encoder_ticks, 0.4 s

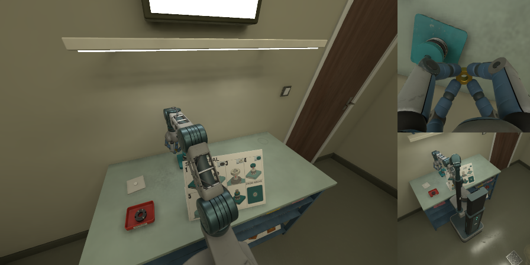R joints -1 -7 40 62 0 78 -57, 706 69 141, 1 0 -100, 42 91 0, 21, tips 0 -19 157, 20 0 157, 0 21 158, -20 0 157. Torso joints 586. Base. Camera 24 135 727, 79 -26 -56, -32 -95 0
2039,1967,2500,2756,2049,2932,1398,21,0,-19,157,20,0,157,0,21,158,-20,0,157,586,0,0,2048

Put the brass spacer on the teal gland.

2092,1991,2505,2721,2050,2966,1319,7,0,-11,153,8,0,151,-1,7,151,-10,0,152,586,0,0,2048
